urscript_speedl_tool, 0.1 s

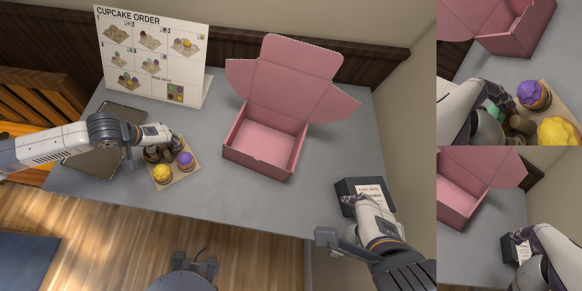R 259 473 53, 0 100 0, 49 0 87, 96, tips 15 -12 123, 23 106 124, 6 106 125, -10 40 66, -21 39 60. L -169 634 300, 0 100 0, -86 0 -51, 42, tips 15 -17 124, 24 -73 125, 6 -74 125, -10 -40 66, -21 -39 59. Base. Camera 710, 0 89 45, 100 0 0

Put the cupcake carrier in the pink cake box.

speedl(in_tool([0.000, 0.000, 0.000, 0.00, 0.00, 0.00]), a=5) # right
rq_move(0) # right
set_thumb([0.000, 0.000, 0.000]) # right
set_index([0.000, 0.000, 0.000]) # right
set_middle([0.000, 0.000, 0.000]) # right
set_ring([0.000, 0.000, 0.000]) # right
set_little([0.000, 0.000, 0.000]) # right
speedl(in_tool([0.000, 0.000, 0.048, 0.00, 0.00, 0.00]), a=5) # left
rq_move(165) # left
set_thumb([0.000, -0.012, 0.000]) # left
set_index([0.000, 0.021, 0.000]) # left
set_middle([0.000, 0.012, 0.000]) # left
set_ring([0.000, 0.000, 0.000]) # left
set_little([0.000, 0.000, 0.000]) # left
set_base([0.000, 0.000, 0.00])
